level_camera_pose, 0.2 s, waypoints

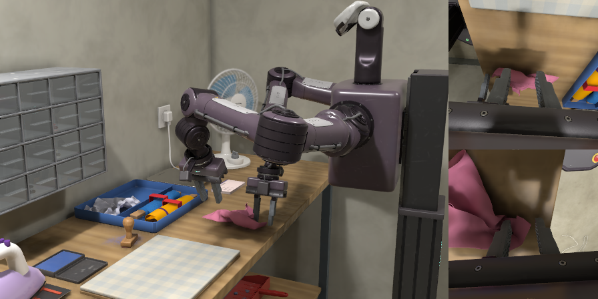R 108 560 1407, -12 97 -23, 93 2 -37, 33. L -38 447 1292, 19 91 38, -89 0 45, 34. Base. Camera 1405, 0 24 97, 100 1 0
R527640602488597477593502463033 L490612573519591538411500545034 B500500500

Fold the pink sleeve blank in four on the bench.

R527636602489597478593502463037 L492612574519591537411500545034
